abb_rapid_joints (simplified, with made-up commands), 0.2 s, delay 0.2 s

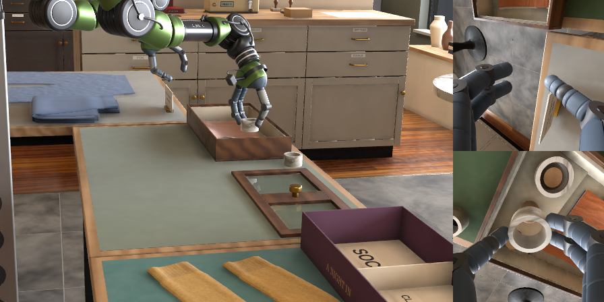R joints -25 16 71 -40 -84 -91, 550 -77 96, 0 0 -100, -50 87 0, 39, tips 0 -28 145, 12 27 146, -12 29 147. L joints 25 -6 107 -3 -105 -32, 458 358 153, 56 -6 -83, -82 9 -56, 35, tips 0 27 146, 12 -26 146, -12 -26 146. Torso joints 767. Base. Camera -121 -1893 545, 31 91 -27, 95 -31 2
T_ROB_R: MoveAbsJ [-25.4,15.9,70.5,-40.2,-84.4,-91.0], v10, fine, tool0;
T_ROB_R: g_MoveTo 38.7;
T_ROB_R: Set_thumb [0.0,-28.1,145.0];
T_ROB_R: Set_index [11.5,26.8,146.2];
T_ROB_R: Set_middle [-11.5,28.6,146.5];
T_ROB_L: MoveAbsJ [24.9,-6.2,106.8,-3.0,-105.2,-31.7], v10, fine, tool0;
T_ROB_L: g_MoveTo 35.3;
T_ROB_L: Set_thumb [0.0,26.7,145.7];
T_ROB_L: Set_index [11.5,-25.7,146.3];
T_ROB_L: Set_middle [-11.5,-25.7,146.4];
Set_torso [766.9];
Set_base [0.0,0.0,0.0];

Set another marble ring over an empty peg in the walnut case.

T_ROB_R: MoveAbsJ [-25.4,16.4,67.3,-40.2,-82.2,-89.3], v80, fine, tool0;
T_ROB_R: g_MoveTo 23.7;
T_ROB_R: Set_thumb [0.0,-18.2,142.0];
T_ROB_R: Set_index [11.5,19.5,144.4];
T_ROB_R: Set_middle [-11.5,20.3,144.6];
T_ROB_L: g_MoveTo 35.2;
T_ROB_L: Set_thumb [0.0,26.2,145.6];
T_ROB_L: Set_index [11.5,-25.8,146.2];
T_ROB_L: Set_middle [-11.5,-25.8,146.3];
